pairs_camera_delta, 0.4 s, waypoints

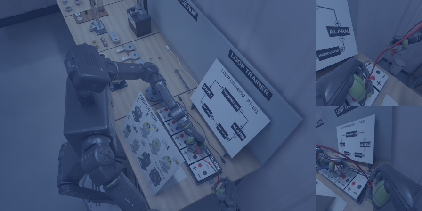R 259 347 1168, -46 -10 88, 78 -52 35, 2, tips 14 34 106, 18 58 108, 6 45 62, -10 43 56, -22 42 51. L 186 243 1288, -7 99 13, -100 -7 6, 2, tips 17 -34 106, 18 -58 108, 7 -45 62, -11 -44 55, -22 -42 51. Base. Camera 1294, -1 -57 -82

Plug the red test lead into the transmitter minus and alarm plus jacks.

R: position x=+0 y=+0 z=+0 grip=-2 thumb thumb_x=+2 thumb_y=+10 thumb_z=-4 index index_x=+3 index_y=-13 index_z=-9 middle middle_x=+0 middle_y=+0 middle_z=+0 ring ring_x=+0 ring_y=+0 ring_z=+0 little little_x=+0 little_y=+0 little_z=+0 | L: position x=+1 y=+1 z=+3 rotation rx=+0.0 ry=+0.0 rz=-0.1 grip=-2 thumb thumb_x=+2 thumb_y=-12 thumb_z=-7 index index_x=+2 index_y=+11 index_z=-7 middle middle_x=+0 middle_y=+0 middle_z=+0 ring ring_x=+1 ring_y=+0 ring_z=+0 little little_x=+1 little_y=+1 little_z=+1 | base forward=+0 left=+0 turn_left=+0.0
